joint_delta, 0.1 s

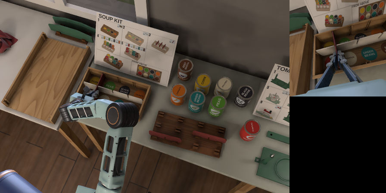R joints 6 56 57 116 66 -65 123, 555 260 60, 68 -5 -73, -8 -100 0, 3. Torso joints 318. Camera -12 -242 1575, 37 15 -92, 26 -96 -6

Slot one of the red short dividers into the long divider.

R499501499500499500501524
